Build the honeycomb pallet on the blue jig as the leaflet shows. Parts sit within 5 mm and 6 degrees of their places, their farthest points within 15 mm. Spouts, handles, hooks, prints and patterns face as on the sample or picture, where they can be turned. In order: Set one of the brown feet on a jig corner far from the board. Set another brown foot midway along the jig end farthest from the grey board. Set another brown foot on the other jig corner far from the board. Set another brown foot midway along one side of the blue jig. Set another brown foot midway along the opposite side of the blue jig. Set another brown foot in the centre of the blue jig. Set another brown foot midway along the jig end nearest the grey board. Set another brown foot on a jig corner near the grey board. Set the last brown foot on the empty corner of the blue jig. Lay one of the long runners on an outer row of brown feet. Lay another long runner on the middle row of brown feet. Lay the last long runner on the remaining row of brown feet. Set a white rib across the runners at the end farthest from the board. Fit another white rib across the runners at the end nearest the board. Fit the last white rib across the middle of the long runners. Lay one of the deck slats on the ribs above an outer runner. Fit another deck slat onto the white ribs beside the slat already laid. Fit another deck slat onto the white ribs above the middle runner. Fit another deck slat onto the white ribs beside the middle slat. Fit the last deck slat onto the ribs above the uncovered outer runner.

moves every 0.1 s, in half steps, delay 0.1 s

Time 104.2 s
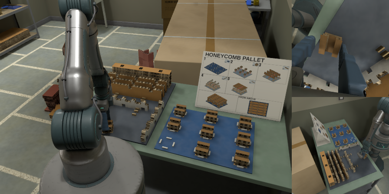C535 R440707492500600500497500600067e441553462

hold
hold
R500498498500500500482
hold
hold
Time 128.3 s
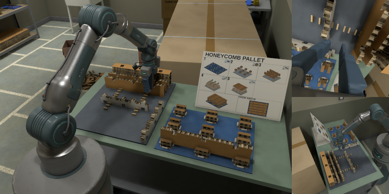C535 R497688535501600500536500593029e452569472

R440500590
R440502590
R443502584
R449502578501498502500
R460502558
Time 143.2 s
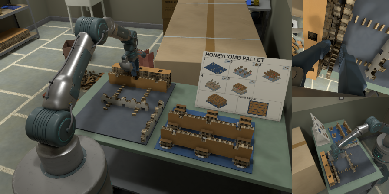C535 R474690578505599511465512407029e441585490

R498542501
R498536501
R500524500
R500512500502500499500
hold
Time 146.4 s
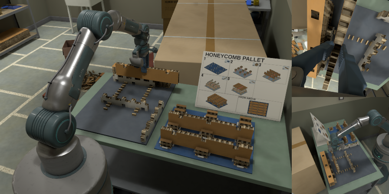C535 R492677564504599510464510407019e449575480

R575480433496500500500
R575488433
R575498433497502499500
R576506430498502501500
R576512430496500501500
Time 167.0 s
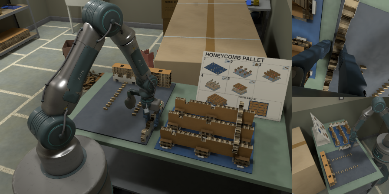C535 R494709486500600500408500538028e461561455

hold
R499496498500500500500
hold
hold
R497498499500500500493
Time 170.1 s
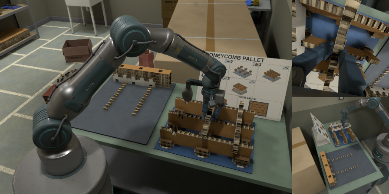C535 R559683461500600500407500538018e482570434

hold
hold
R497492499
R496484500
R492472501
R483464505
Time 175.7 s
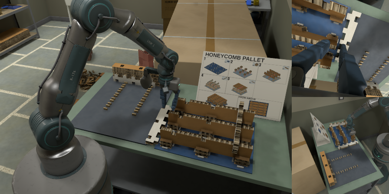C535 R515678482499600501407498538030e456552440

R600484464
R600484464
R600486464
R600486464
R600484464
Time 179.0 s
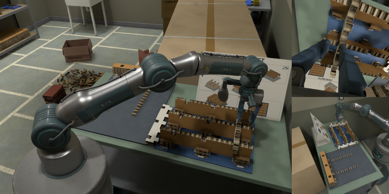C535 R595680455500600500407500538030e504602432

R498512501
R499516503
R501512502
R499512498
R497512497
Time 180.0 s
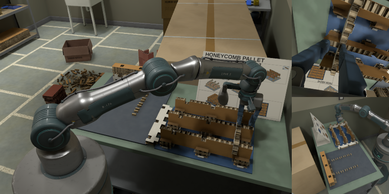C535 R596685455501600500407501538030e505607432

hold
R495512498
R495502498500500500518
R495484498
R493462499499502498535
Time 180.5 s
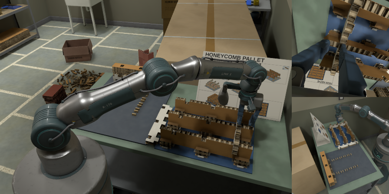C535 R596685455500600500407500538036e505607432

R488452503501510497500
R480458508502518499500
R474478511500526500500
R470492515500532500500
R466500517500536500500
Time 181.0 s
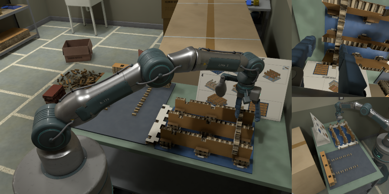C535 R592677458501600500415501552066e502598433

R464500519500538500500
R465502519501538502500
R465502518501538501500
R465502516500538500500
R466500519500536500500
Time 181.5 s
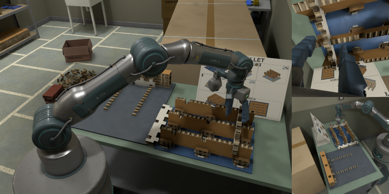C535 R585678462500600500436500576066e496589435

R466500520500536500500
R466500516500538500500
R466502518502538501500
R466502518502538501500
R466502518500536500500
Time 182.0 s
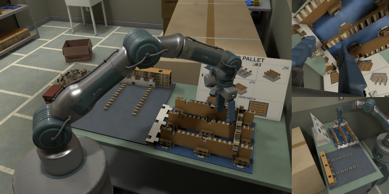C535 R575680468501600500470500595066e491582437

R466500518500536500500
R465500519500538500500
R465502518500538502500
R467502518500536500500
R466502519502536500500
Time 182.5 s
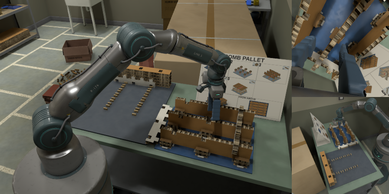C535 R567681473500600500501500600066e487577440

R463502519502538500500
R466500517500538500500
R467500516500538500500
R466502519500536500500
R466502518500536500500
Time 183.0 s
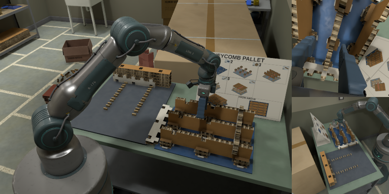C535 R558682479501600500540500592066e482573442

R466502518500538500500
R467502519501538502500
R466500518501536502500
R465500517502536499500
R465500518501538499500
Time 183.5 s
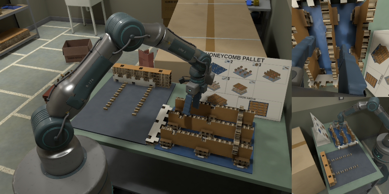C535 R549684484500600500569500573066e478570445

R465502519500538500500
R468502520500538500500
R467502518500536500500
R466502517500536500500
R466502518500538500500
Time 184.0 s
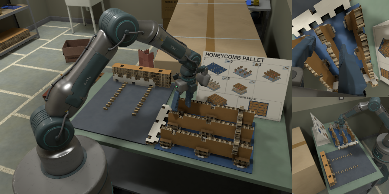C535 R541685489501600500590499544066e474567447

R465502519500538500500
R466502518500538500500
R466506518500536500500
R466514518500536500500
R467524518502538500500
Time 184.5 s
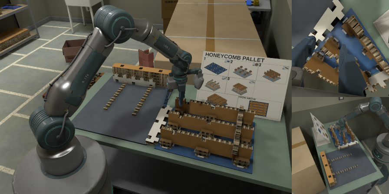C535 R532687495501600500600499510066e470565450

R467534518502538500500
R466540516500536500500
R465542517500536500500
R470538517500534500500
R478528511500524500500
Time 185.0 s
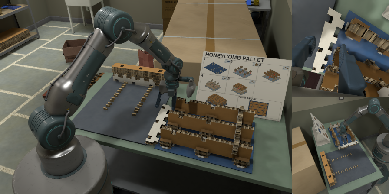C535 R524698500501600500597499475066e469568455

R485518506500516500500
R490506501
R496500499
hold
hold
hold
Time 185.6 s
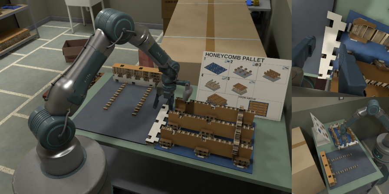C535 R521701502501600499594499465066e469570458

hold
R499496498
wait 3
R498500501
R498506501
R499516498
R499522498
R497526499
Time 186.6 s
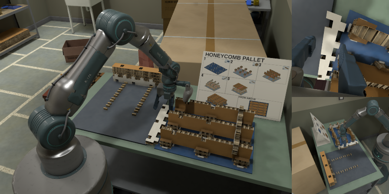C535 R521703502501600499594499465066e470571459

R496528500
R496528500
R496524500
R495516498
R497506499
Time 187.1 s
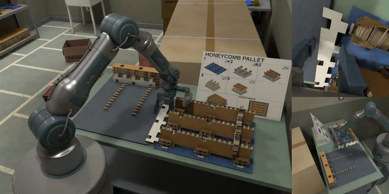C535 R521711502501600499594499465066e473576461

R497500499
hold
R497498499502500499486
hold
hold
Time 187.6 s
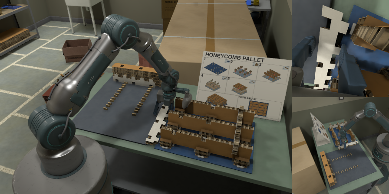C535 R521713502501600500594499465066e473576462

hold
hold
hold
R497496499500500500493
R497496499500500500504
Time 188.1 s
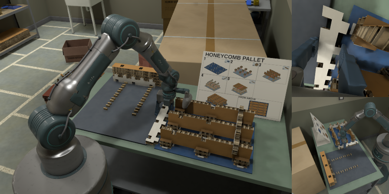C535 R521713502501600500594499465056e473576461

hold
hold
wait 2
R497486499
R496472500
R492452501
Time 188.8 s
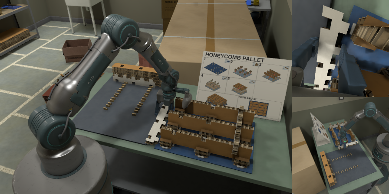C535 R521712502501600500594499465056e473576461

R488438502
R477424507
R466416513
R455414517498492501500
R449424519498482501500
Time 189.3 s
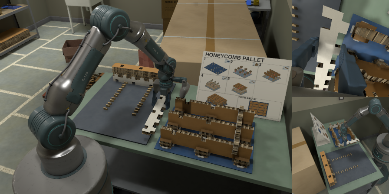C535 R517697503502600500594499465056e464565457

R448446516501472502500
R457468511501468502500
R477484506500478500500
R490494502
hold
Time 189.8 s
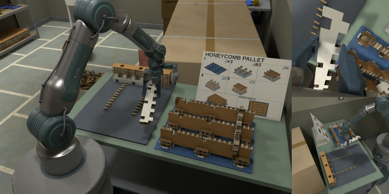C535 R506683508502600500599498486056e454558454

hold
R498496498500472500500
R498496498500440500500
R498498498500418500500
R498498498500406500500
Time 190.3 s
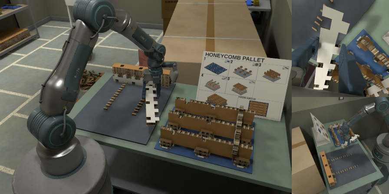C535 R505683508501600500600499508056e454558454

R498498500500402500500
R498496499498400499500
R498496499498400499500
R497496497500400500500
R498498497500400500500
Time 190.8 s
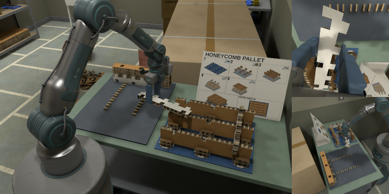C535 R506683508501600500554499584056e454558454

R497498499500400500500
R498498500498400500500
R498496500498400500500
R496496497500400500500
R497496497500400500500
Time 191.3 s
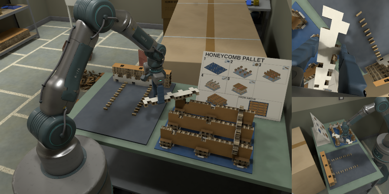C535 R506683508501600500463501593056e455558455

R498498499500400500500
R499498499499400499500
R497498500499400498500
R497496499500400500500
R498496499498400501500
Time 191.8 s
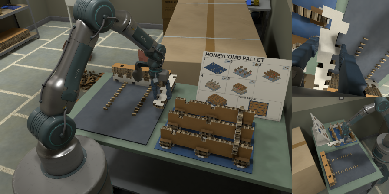C535 R506683508501600500406501534056e454558454

R498498498498400500500
R498498498500400500500
R499496497500402500500
R496496498501414498500
R497496497498426499500
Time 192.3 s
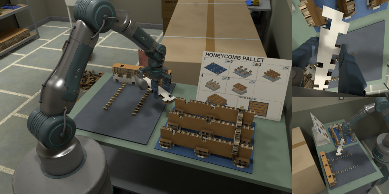C535 R506683508501600500423500437056e455558454

R503496494491446505500
R510494490481464511500
R515492489476472511500
R513490489476474510500
R512490488475474508500
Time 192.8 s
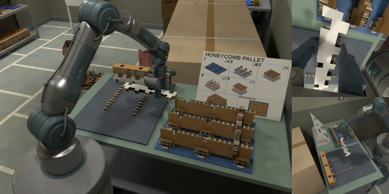C535 R508682506496599488461488409056e458562458

R515490488475474507500
R515488487475472506500
R515488488474472505500
R514486489474474503500
R516486487474474502500
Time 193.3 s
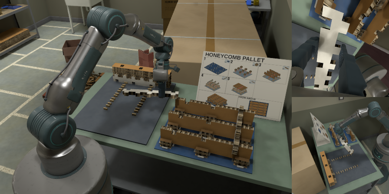C535 R512679503495593464486464408056e462570466

R517486486474472501500
R517488489474472499500
R516486490474472498500
R519486489472474496500
R517486490472474495500
